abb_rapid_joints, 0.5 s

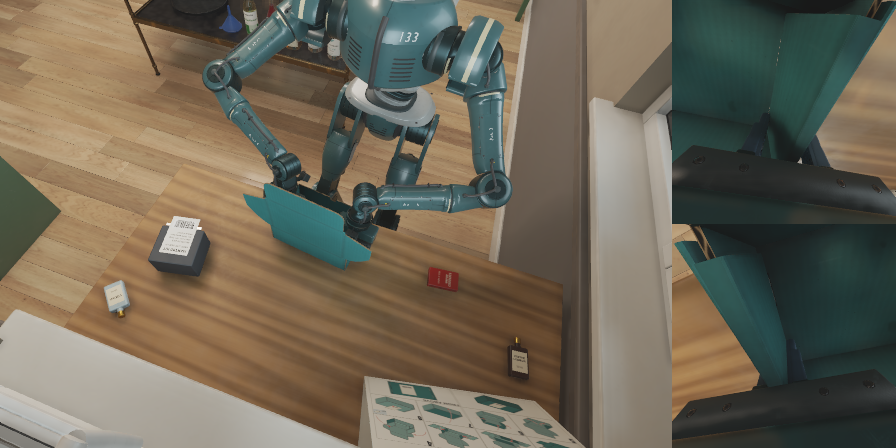R joints 63 32 -94 97 49 -70 73, 469 -110 759, 27 0 -96, -1 100 0, 9. L joints 53 32 -79 99 42 -78 68, 472 113 772, 29 0 -96, 0 100 0, 39. Torso joints 393. Base. Camera 919 253 1722, -47 -19 -86, -45 89 4
T_ROB_R: MoveAbsJ [63.2,31.7,-94.1,97.0,48.8,-70.2,73.3], vmax, fine, tool0;
T_ROB_R: g_MoveTo 8.8;
T_ROB_L: MoveAbsJ [53.0,32.0,-79.2,98.8,42.1,-78.4,67.7], vmax, fine, tool0;
T_ROB_L: g_MoveTo 39.0;
Set_torso [392.7];
Set_base [0.0,0.0,0.0];

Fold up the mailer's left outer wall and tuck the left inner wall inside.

T_ROB_R: MoveAbsJ [62.9,31.7,-94.4,97.1,47.3,-69.8,74.1], vmax, fine, tool0;
T_ROB_R: g_MoveTo 4.4;
T_ROB_L: MoveAbsJ [53.8,32.8,-80.3,98.6,42.9,-77.7,67.5], vmax, fine, tool0;
T_ROB_L: g_MoveTo 0.0;
Set_base [0.0,0.1,0.0];
